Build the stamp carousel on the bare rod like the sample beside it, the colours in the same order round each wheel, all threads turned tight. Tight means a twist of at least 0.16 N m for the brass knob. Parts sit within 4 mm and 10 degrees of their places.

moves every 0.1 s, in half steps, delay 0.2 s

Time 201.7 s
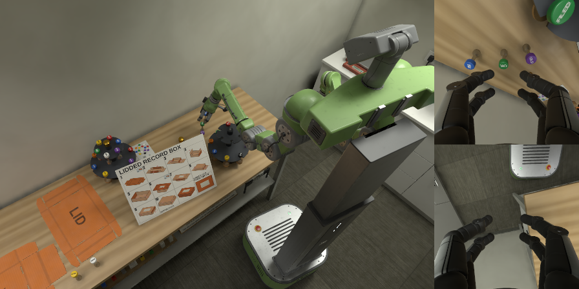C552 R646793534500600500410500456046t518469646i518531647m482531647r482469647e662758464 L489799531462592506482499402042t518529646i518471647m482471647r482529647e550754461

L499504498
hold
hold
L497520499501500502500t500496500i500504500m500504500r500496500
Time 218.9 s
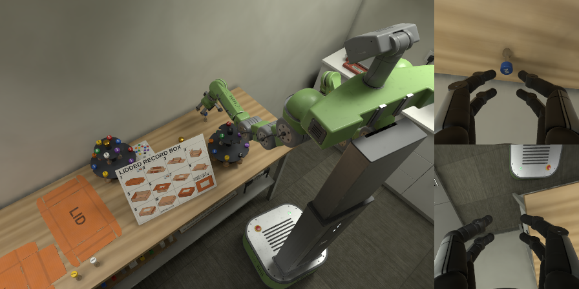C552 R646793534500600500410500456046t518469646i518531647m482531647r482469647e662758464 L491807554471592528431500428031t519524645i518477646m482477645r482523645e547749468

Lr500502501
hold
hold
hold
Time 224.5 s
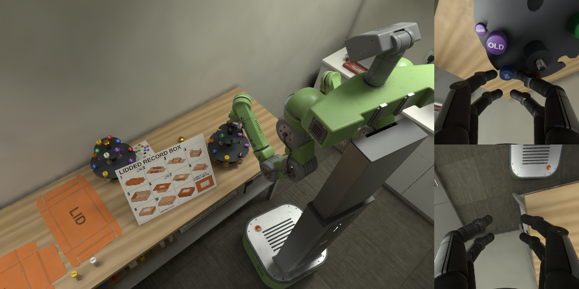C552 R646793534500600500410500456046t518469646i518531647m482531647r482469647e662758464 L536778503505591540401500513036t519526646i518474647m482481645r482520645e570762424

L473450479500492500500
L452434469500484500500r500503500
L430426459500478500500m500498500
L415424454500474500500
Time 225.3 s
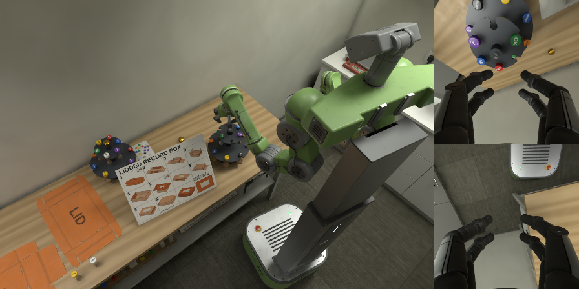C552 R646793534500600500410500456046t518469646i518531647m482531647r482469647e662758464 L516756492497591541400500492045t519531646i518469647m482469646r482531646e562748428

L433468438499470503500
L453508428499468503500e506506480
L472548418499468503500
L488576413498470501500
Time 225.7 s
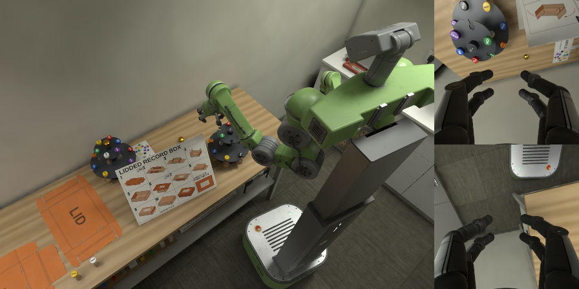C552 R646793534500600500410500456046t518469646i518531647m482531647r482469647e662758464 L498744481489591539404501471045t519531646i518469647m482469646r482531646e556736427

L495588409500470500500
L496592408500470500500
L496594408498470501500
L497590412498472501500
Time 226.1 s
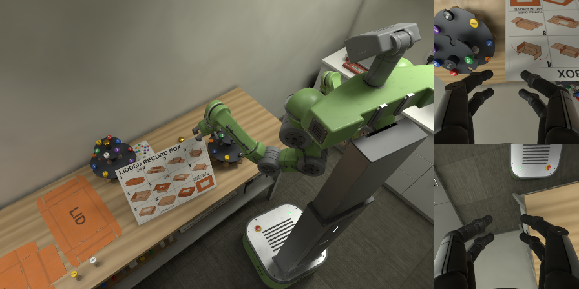C552 R646793534500600500410500456046t518469646i518531647m482531647r482469647e662758464 L494758463480591536413500450045t519531646i518469647m482469646r482531646e564748421

L496586415497472499500
L496572427497476499500
L498552447500482500500
L500530469500490500500
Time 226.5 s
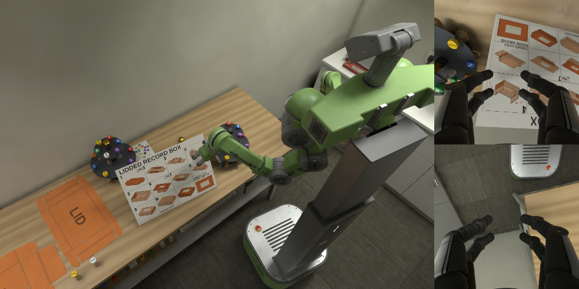C552 R646793534500600500410500456046t518469646i518531647m482531647r482469647e662758464 L492779442472591530427500431045t519531646i518469647m482469646r482531646e577760417

L501512487
hold
hold
hold
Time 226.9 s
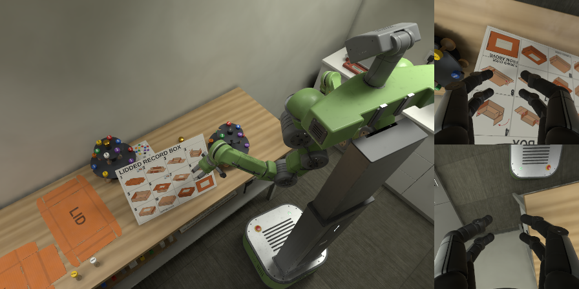C552 R646793534500600500410500456046t518469646i518531647m482531647r482469647e662758464 L492785436470591528432500427045t519531646i518469647m482469646r482531646e579761417

B499504500
B497513500
B494524500
B492535501
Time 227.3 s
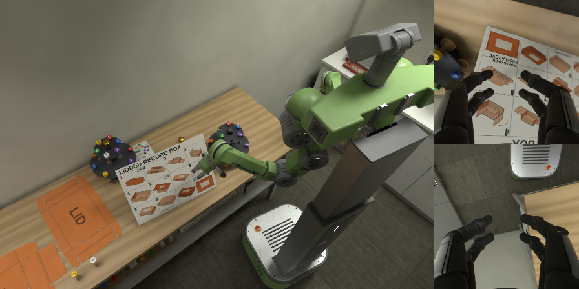C552 R645793533500600500410500456046t518469646i518531647m482531647r482469647e661758463 L491784436470591527432500427045t519531646i518469647m482469646r482531646e578761416

L491504489 B490544501
B489551501
B487556501
B486560501
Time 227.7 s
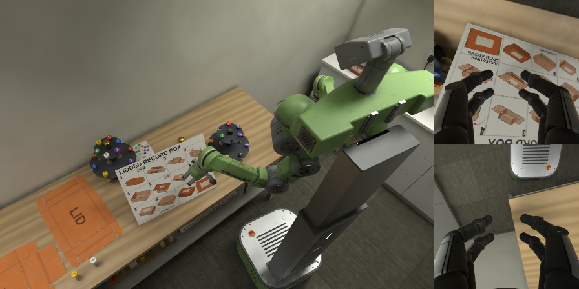C552 R633793523500600500410500456046t518469646i518531647m482531647r482469647e651758455 L479785425470591528432500427045t519531646i518469647m482469646r482531646e568761408

B486561501
B486561501
B486559502
B487555501
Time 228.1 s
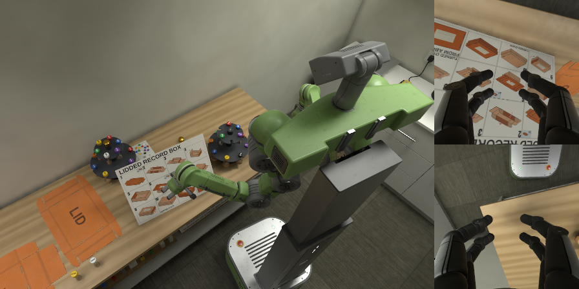C552 R612793507500600500410500455046t518469646i518531647m482531647r482469647e631758439 L458785409470591528432500427045t519531646i518469647m482469646r482531646e549761392

B489549501
B491542501
B492533501
B495523500
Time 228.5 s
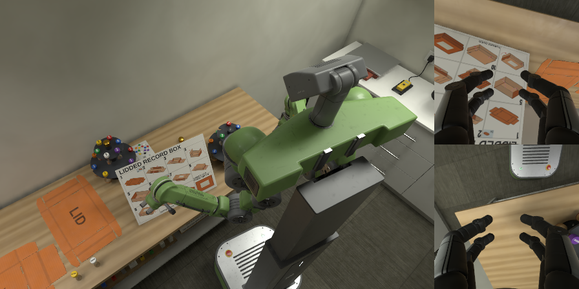C552 R593792492500600500411500455046t518469646i518531647m482531647r482469647e613758424 L440785393471591528432500427045t519531646i518469647m482469646r482531646e530761377

B497512500
hold
hold
hold
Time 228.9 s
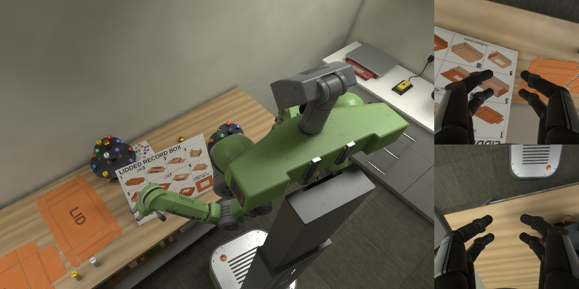C552 R587792486500600500411500455046t518469646i518531647m482531647r482469647e604758417 L433785387471591528432500426045t519531646i518469647m482469646r482531646e522761370

hold
hold
hold
R499502498 L498504497
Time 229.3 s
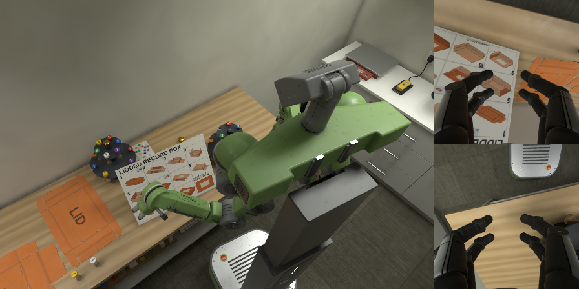C552 R588793487500600500411500455046t518469646i518531647m482531647r482469647e604758417 L434784388470591527432500426045t519531646i518469647m482469646r482531646e522761370

R502512499e500514500 L502512499e500514500
R503522501e500522500 L503520501e500522500
R503520501e500520500 L503518501e500522500
hold
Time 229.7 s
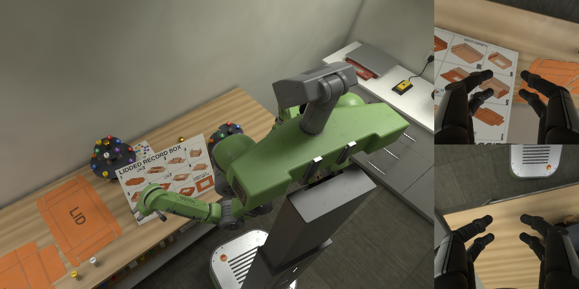C552 R587794487500600500411500455046t518469646i518531647m482531647r482469647e604759417 L434787388470591528432500426045t519531646i518469647m482469646r482531646e522762370

R501500497
hold
hold
hold
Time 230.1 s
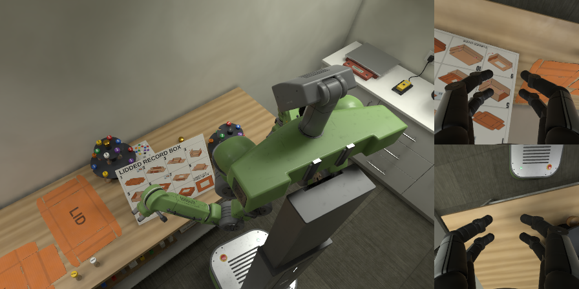C552 R587796487500600500411500455046t518469646i518531647m482531647r482469647e604761417 L434788388470591527432500426045t519531646i518469647m482469646r482531646e522765370

L491502489501492502500i500501500
L478506476503482505500t500495499i500508498m500508499r500492499
L456510457505466508500t500499500i500502500m500502500r500498500
L438516439507454512500t500495500i500507499m500507499r500493499
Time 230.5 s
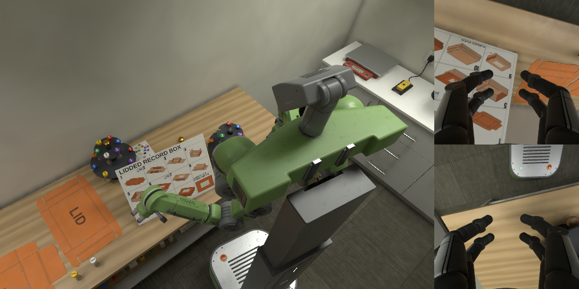C552 R587796487500600500411500455046t518469646i518531647m482531647r482469647e604761417 L432789386468591527435500424045t519530646i518470647m482469646r482530646e521765370

L426518428508444516500t500501501i500498501m500498501r500502501
L423520426507440519500i500497501
L420520425506440520500
L420522425503438519500i500498500r500502500
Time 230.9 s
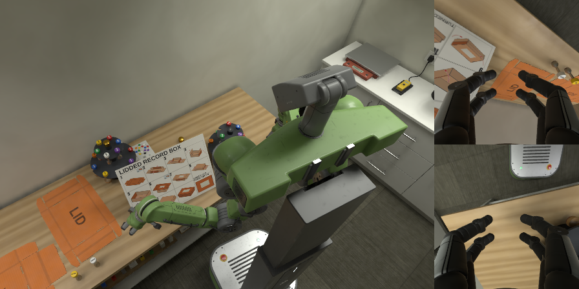C552 R587796487500600500411500455046t518469646i518531647m482531647r482469647e604761417 L419792374453586518465500406038t519527646i518474646m482473646r482526646e519768370

L420520425500438519500
L421520427498438520500
L422520429496442519500
L429518436493446519500
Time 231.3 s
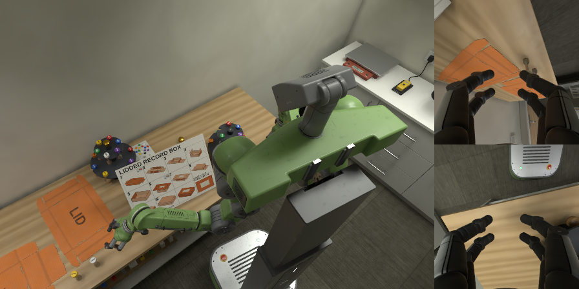C552 R587796487500600500411500455046t518469646i518531647m482531647r482469647e604761417 L401797357439579496508501400042t519529647i518471647m482471647r482529647e513770369

L446512451494458513500
L465506470496474509500
L484502486497486507500
hold
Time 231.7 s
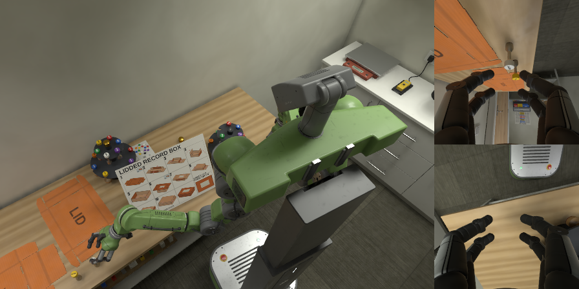C552 R587796487500600500411500455046t518469646i518531647m482531647r482469647e604762417 L387800345437572472541500409042t519529647i518471647m482471647r482529647e503771368

L503496498
hold
L499502498t500497500i500503500m500503500r500497500
L489520493501502497500t500496499i500505499m500505499r500495499
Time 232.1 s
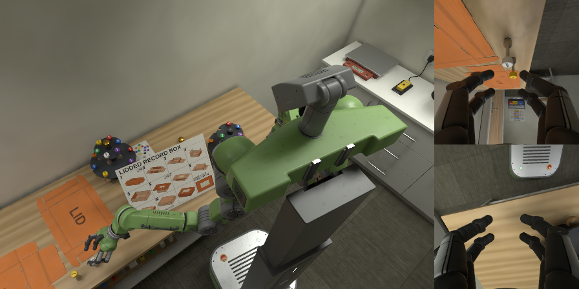C552 R587796487500600500411500455046t518469646i518531647m482531647r482469647e604761417 L386800344436570468545500411042t519529647i518471647m482471647r482529647e501771369

L479536485t500487497i500518495m500519495r500482495
L476542484t500498500i500502500m500503500r500498500
L481536488t500502501m500496501
L490520492m500492502
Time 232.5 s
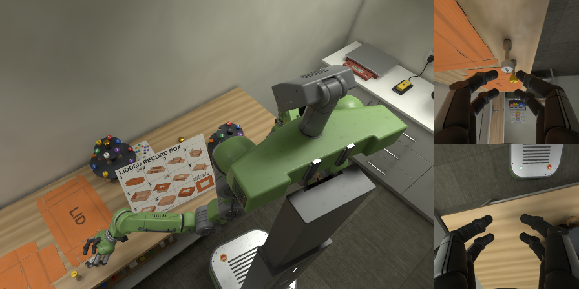C552 R587796487500600500411500455046t518469646i518531647m482531647r482469647e604762417 L383806342437571469544500410023t519520645i518482644m482482644r482518644e499771368

hold
hold
L503496501
hold
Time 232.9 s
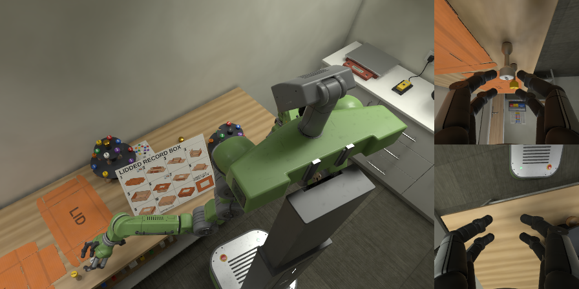C552 R587796487500600500411500455046t518469646i518531647m482531647r482469647e604761417 L381810341437571469544500410033t519524646i518476646m482475646r482524646e497771368

hold
L502500499t500495500i500505500m500505500r500495500
Lt500489500i500510500m500511500r500490500
Lt500489500i500511500m500512500r500489500
L503496501t500496498i500506498m500506498r500494498
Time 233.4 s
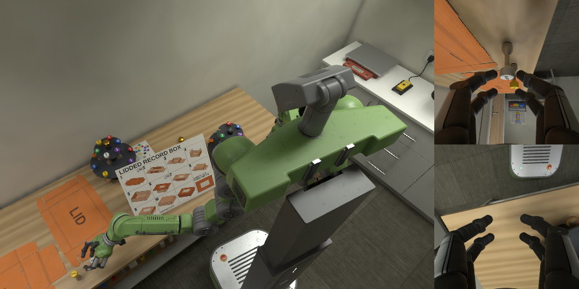C552 R587796487500600500411500455046t518469646i518531647m482531647r482469647e604762417 L381810341437571469544500410028t519521647i518478646m482478646r482522646e497771368

L503488501t500487493i500522490m500518491r500482491
L505476504t500476487i500536480m500530482r500470482
L513454520500506500500t500471484i500540475m500531479r500469479
L524438539500512500500t500470484i500541475m500527483r500472483
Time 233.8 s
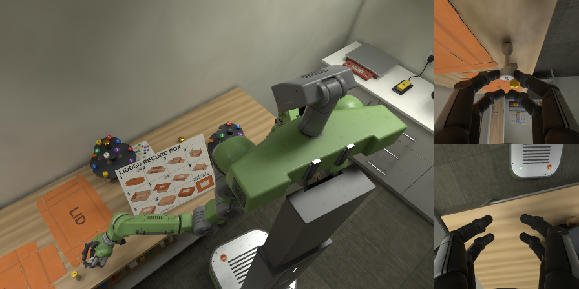C552 R587796487500600500411500455046t518469646i518531647m482531647r482469647e604762417 L381808341437571469544500410018t519517646i518483646m482495641r482505641e497770368

L539428563501520502500m500527483r500473483
L551424581501526502500
L556424593500530500500
L555426595500532500500
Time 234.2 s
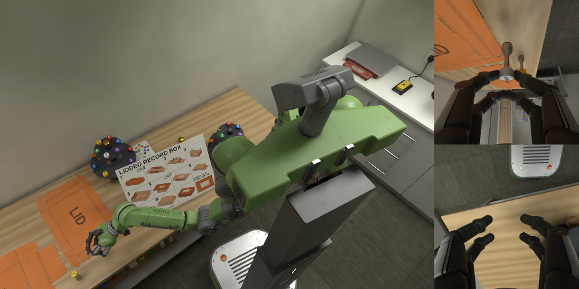C552 R587796487500600500411500455046t518469646i518531647m482531647r482469647e604761417 L386796351434571476534500406017t519516645i518483646m482495641r482505641e501770369

L555426595500532500500
L555426595500532500500
L556426597502532499500
L556426597502532499500
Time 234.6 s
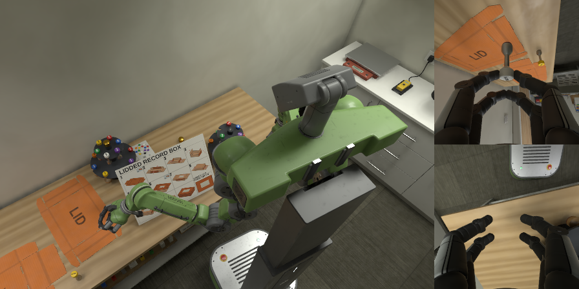C552 R587796487500600500411500455046t518469646i518531647m482531647r482469647e604761417 L399778374429571493510500400017t519516645i518483646m482495641r482505641e511769370

L555426595500532500500
L555426595500532500500
L556426597502532499500
L556426597502530499500
